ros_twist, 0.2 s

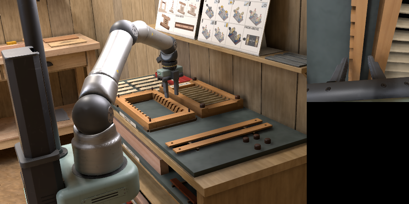R 527 480 87, 0 0 -100, 99 16 0, 44. Base. Camera -215 -1044 640, 37 87 -33, 91 -42 -8

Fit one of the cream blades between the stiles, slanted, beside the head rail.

twist: {linear: {x: 0.023, y: -0.071, z: 0.020}, angular: {x: 0.01, y: -0.01, z: 0.74}}
gripper: {position: 0.044}
cmd_vel: {linear: {x: 0.000, y: 0.000}, angular: {z: 0.00}}
